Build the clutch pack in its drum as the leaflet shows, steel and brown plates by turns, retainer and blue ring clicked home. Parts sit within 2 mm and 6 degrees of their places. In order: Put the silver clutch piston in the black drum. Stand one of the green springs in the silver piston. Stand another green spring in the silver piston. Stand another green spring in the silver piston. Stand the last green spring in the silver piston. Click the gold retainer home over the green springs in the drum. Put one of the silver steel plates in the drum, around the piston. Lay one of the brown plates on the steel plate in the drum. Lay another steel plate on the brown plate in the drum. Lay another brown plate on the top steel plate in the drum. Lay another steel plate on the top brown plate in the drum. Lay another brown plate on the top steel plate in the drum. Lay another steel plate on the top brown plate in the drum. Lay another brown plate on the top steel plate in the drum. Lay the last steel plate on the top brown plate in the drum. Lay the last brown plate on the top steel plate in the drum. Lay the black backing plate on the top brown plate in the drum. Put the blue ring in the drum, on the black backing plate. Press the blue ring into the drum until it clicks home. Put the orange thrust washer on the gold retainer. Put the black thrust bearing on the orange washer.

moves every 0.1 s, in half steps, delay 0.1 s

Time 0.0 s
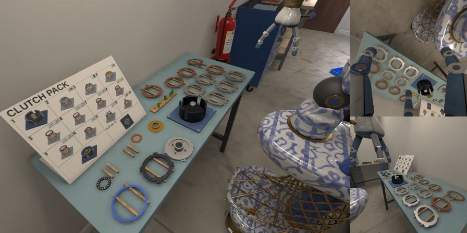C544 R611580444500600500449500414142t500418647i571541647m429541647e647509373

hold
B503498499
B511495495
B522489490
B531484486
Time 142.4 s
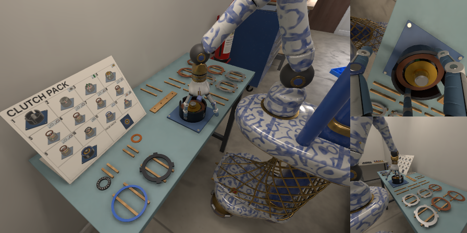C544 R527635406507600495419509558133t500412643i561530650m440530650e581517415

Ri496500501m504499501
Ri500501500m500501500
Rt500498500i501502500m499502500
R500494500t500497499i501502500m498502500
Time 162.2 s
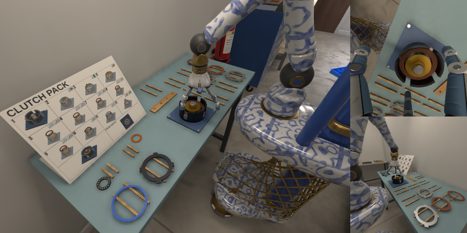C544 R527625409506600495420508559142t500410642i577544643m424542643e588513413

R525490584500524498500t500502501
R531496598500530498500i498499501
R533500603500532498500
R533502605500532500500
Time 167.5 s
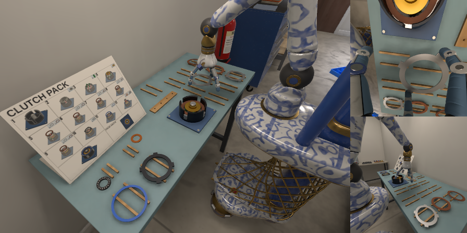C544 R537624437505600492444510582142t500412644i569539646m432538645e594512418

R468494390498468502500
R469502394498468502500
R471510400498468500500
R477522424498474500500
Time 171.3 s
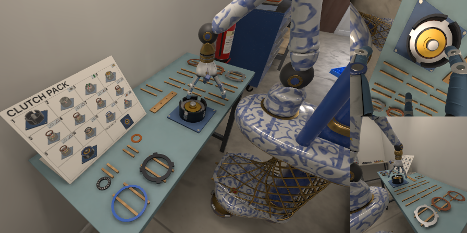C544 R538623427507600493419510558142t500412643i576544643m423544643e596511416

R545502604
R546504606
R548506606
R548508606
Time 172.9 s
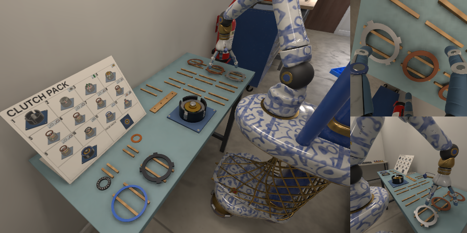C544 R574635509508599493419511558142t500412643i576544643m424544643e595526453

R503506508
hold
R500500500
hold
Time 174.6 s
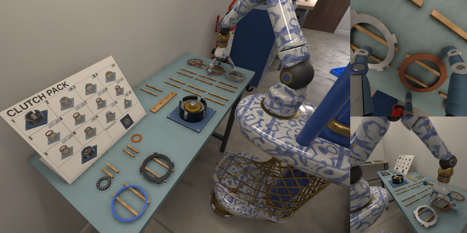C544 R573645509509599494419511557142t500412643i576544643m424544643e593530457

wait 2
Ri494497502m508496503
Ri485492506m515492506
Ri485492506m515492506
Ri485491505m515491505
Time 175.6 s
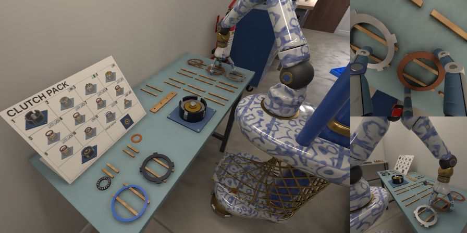C544 R573645509509599494419511557134t500412643i561531650m439530650e593530456

Ri485498502
Rm515499502
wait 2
R497476492
R492450479
R478440452
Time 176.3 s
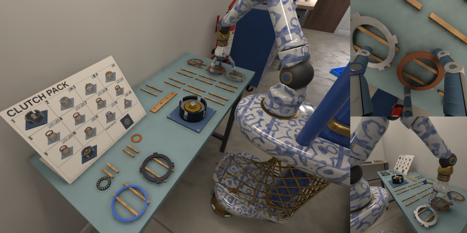C544 R572640507509599494419511557134t500412643i561531650m439530650e594527453

R465446425
R456454410
R453462402
R453470400
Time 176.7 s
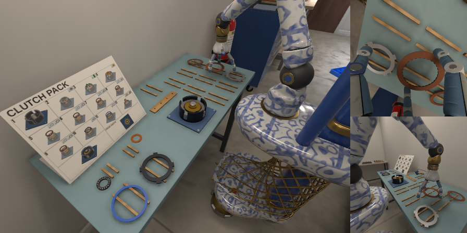C544 R564630489509599495418510557134t500412643i561531650m439531650e595518439

R453474398498502500500
R453478396
R451480396
R451484398
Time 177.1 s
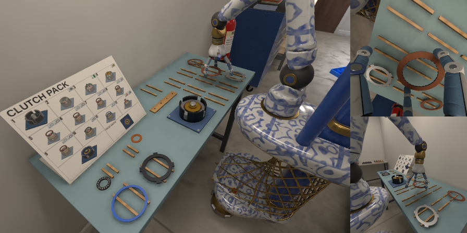C544 R554625467509599495419510558134t500412643i561531650m439531650e596513427

R451486398
R451488396498500502500
R451488396
R453492396
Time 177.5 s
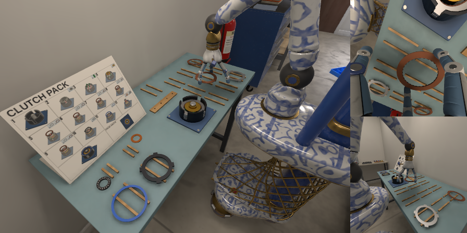C544 R544622446508600495419510558134t500412643i561531650m439531650e596512419

R451494396
R450498394
R451500396
R453506398
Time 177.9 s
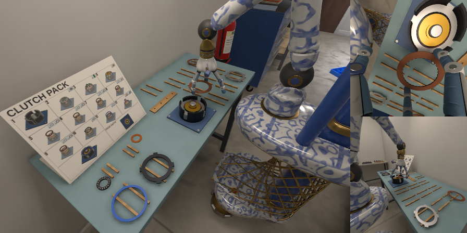C544 R534622423509600495419510558134t500412643i561531650m439531650e593512415

R456514406
R465524427
R477528450
R488518475
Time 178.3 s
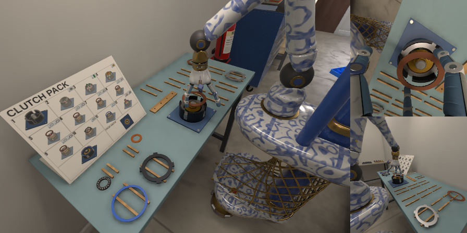C544 R527626408509599495419510558134t500412643i561531650m439531650e585514413

R495506492
hold
hold
hold
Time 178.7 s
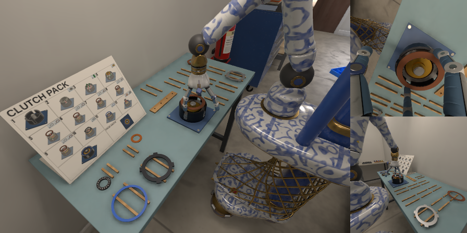C544 R526627407508600495419510558134t500412643i561531650m439531650e585515413

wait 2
R502502502
R502504502502500502500
R502506502
R502510500
R500518500
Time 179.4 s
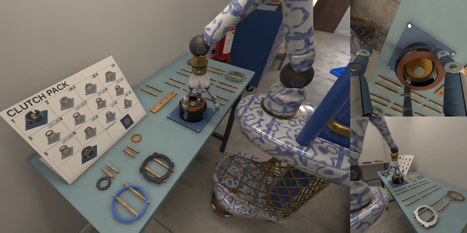C544 R527628407507600495419509558134t500412643i561531650m439531650e584515413

R500524500
R500520500
R500512500
R500506500
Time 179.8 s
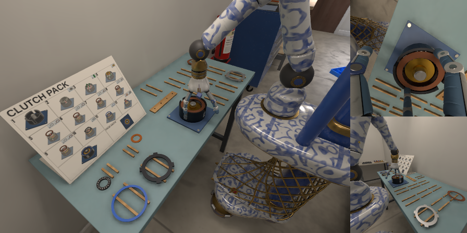C544 R527633407508600495419509558134t500412643i561531650m439531650e582516413

hold
hold
Ri489498502m511498502
R500502502i496500501m504500501
R500500502i501500500m499500500
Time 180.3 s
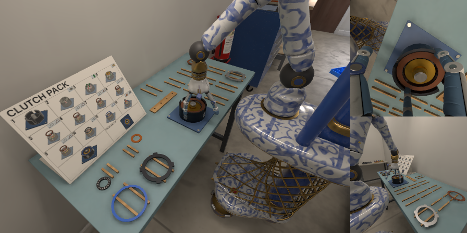C544 R527633407507600496419509558134t500412643i562531650m439531650e582516413

R500498500t500498500i501501500m499501500
R500494500t500497499i501502500m499501500
R500486500t500497499i502502500m498502500
R500468500t500496498i506506498m494505498
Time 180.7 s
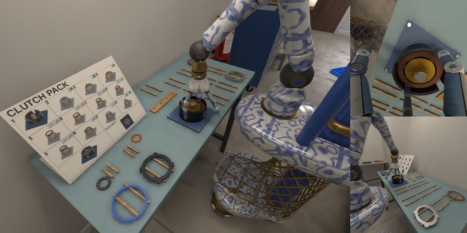C544 R527632407507600495419509558139t500409643i564532650m437532650e583516413

R502452502500502500500t500499499i512511495m490508496
R509458515500504500500t500502500i510510494m490509495
R521474534500508498500t500504501m492507495
R536490561500514498500t500503501i503503497m496505497
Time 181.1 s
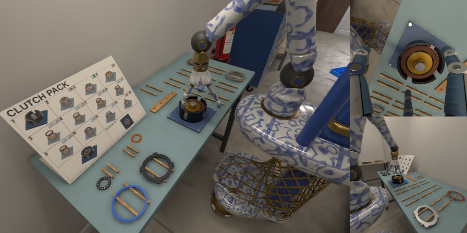C544 R529624410507600495421509560142t500410642i574542645m427541645e589513412

R549498582500520500500t500502501m498503498
R558502591500522500500m499502499
R565506595500524498500i501501500
R566508593500524498500
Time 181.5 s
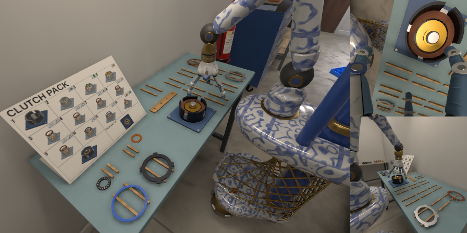C544 R540624428506600493431509572142t500412643i576543643m425544644e597511414

R568508592500524498500m499500500
R570508592500524498500
R572510590502524498500
R574510586502524498500
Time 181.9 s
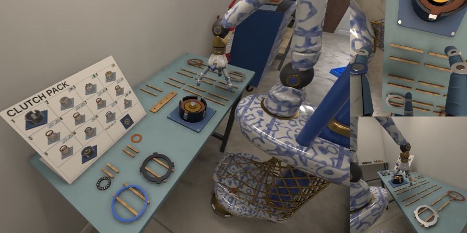C544 R555626448505599491445510583142t500412643i576544644m424544644e601510417

R578510583502524498500
R580512583502524500500
R581514579502524500500
R585516577500524498500
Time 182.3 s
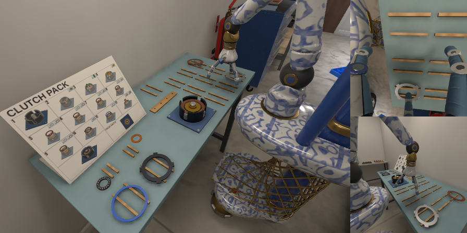C544 R572629465503600491461510591142t500412643i576544644m424544644e603511422

R585518575500524498500
R585522573502524498500
R580524567502524498500
R565526551502520498500e508514545
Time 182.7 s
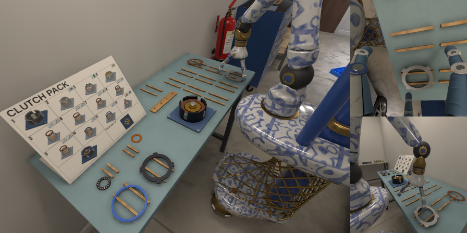C544 R589633480502599489478511597142t500412643i576544644m424544644e604513432

R545526534502514498500
R524516518
R507506505
hold
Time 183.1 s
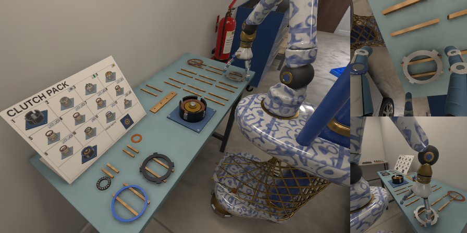C544 R595637485502599490484511598142t500412643i576544644m424544644e605515437

hold
hold
R500510502
R502522502
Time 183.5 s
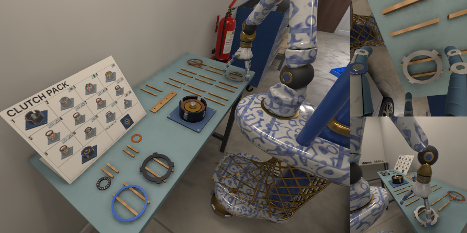C544 R595637484502599490484510598142t500412643i576544644m424544644e604515437

R502532502
R500536500498502500500
R500532500
R500522500
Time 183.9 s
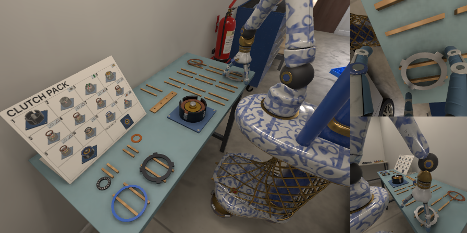C544 R595644485502599489485511598142t500412643i576544644m424544644e603518443

R500510500
hold
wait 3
Ri490495503m510494503
hold
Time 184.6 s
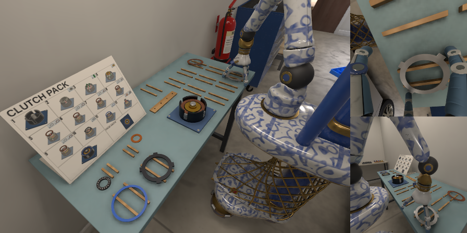C544 R595646485502599489484511598142t500412643i575543644m426543644e602519444

Ri492495502
Ri494496501m505498501
Ri491496502m508498502
Ri488496503m511498503
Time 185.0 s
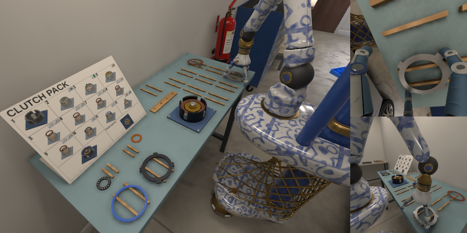C544 R595646485502599489484511598142t500412643i569538645m431539646e602519444

Ri486497504m513497504
Ri484498505m516497504
Ri482499505m519497504
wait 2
R498474498500498500500
R491446493500496500500
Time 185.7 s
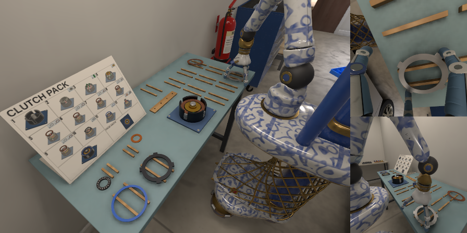C544 R595645485502599489484511598142t500412643i568538647m431538646e603518442

R472428478502490500500
R450426462500484500500
R431436448500480500500
R422450439500478500500
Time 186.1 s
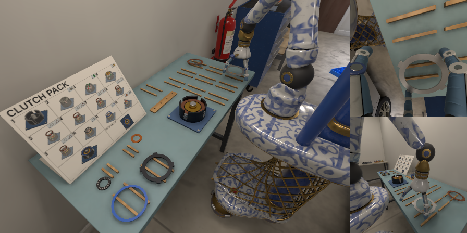C544 R588631479502599490476510596142t500412643i568539647m431538646e605512428

R418462433498478500500
R417470429498478500500
R419478423498478500500
R419482419498478500500
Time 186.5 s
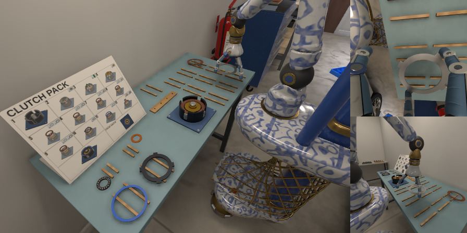C544 R571623465505600491460510591142t500412643i568539647m431538646e606510419

R421488419498478502500
R422490417498478502500
R428492412498478502500
R430496410498478502500
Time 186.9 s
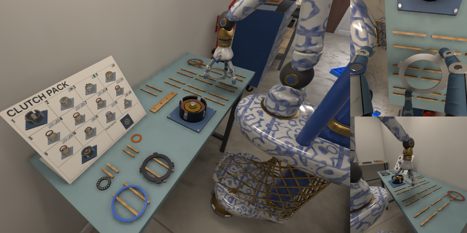C544 R555620447506600492446510584142t500412643i568539647m431538646e604509415

R432498410498478500500
R432500408498478500500
R435506405498478502500
R439510405498480502500
